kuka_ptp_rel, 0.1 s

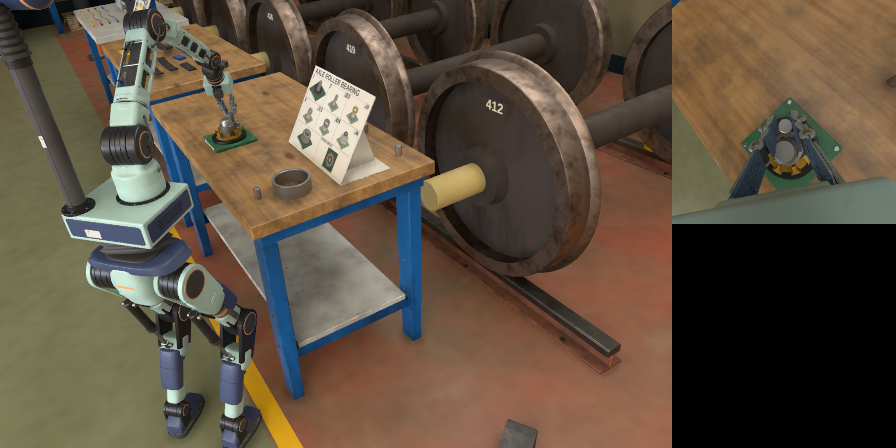R joints -12 43 -8 85 27 25 148, 729 110 962, 48 16 -86, 31 -95 0, 23. Torso joints 374. Base. Camera -1047 -1024 1730, 77 32 -55, 33 -94 -9

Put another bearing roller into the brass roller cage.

PTP_REL {A1 0.08, A2 0.30, A3 0.11, A4 -0.10, A5 0.10, A6 -0.20, A7 -0.13}
GRIP(0.3)
